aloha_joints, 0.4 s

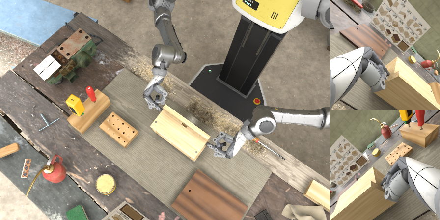R joints 14 35 -40 116 8 -52 127, 613 -110 938, 35 83 -43, 76 -52 -39, 0, tips 22 48 87, 20 46 132, 7 47 80, -11 43 71. L joints 21 49 -53 115 6 -44 145, 615 136 938, 33 -84 -44, -77 -51 39, 0, tips 22 -47 87, 20 -47 133, 6 -47 81, -11 -43 72. Torso joints 814. Base. Camera 999 182 2055, -33 -23 -92, -61 79 2
[0.375, 0.848, -0.925, 2.008, 0.099, -0.761, 2.528, 0.00, 0.022, -0.047, 0.087, 0.020, -0.047, 0.133, 0.006, -0.047, 0.081, -0.011, -0.043, 0.072, 0.244, 0.604, -0.704, 2.023, 0.148, -0.909, 2.220, 0.00, 0.022, 0.048, 0.087, 0.020, 0.046, 0.132, 0.007, 0.047, 0.080, -0.011, 0.043, 0.071, 0.814, 0.000, 0.000, 0.000]

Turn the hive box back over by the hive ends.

[0.345, 0.828, -0.946, 2.020, 0.044, -0.754, 2.546, 0.00, 0.023, -0.048, 0.087, 0.021, -0.036, 0.127, 0.006, -0.047, 0.080, -0.011, -0.043, 0.072, 0.205, 0.578, -0.722, 2.036, 0.106, -0.895, 2.216, 0.00, 0.023, 0.048, 0.087, 0.021, 0.039, 0.129, 0.006, 0.047, 0.080, -0.011, 0.043, 0.071, 0.814, 0.000, 0.000, 0.000]
